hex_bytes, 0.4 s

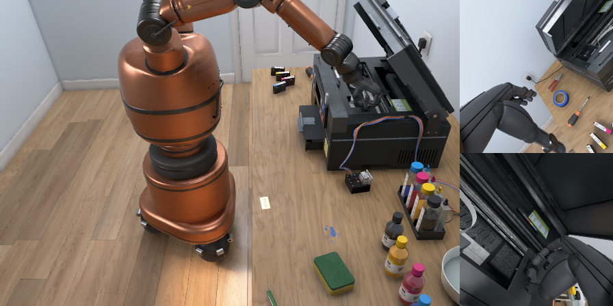R 373 663 1033, -2 100 -9, 98 0 -18, 3, tips 14 26 91, 15 46 92, 5 37 56, -8 35 50. L 186 428 1577, 0 100 0, -100 0 4, 81, tips 13 10 103, 18 -89 104, 3 -89 105, -11 -90 102. Camera 855, -4 61 79, 100 7 0

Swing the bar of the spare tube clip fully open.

7DC7F97F681587E7FFDB27FF7F17FB7F386B7F68007FF83C8007F383A800800800800800800000800800800800800800800800800800800800
